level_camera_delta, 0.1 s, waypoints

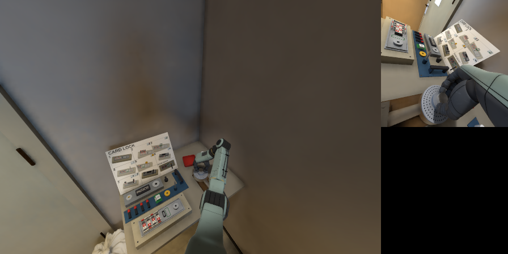R 75 740 593, 0 100 0, -97 0 23, 25, tips 19 33 149, 31 77 150, 8 76 150, -13 51 68. Base. Camera 1711, 0 54 84, 100 0 0

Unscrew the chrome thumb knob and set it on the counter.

R500501500500532500502t500499500i500502500m500502500r500499500 B501500500
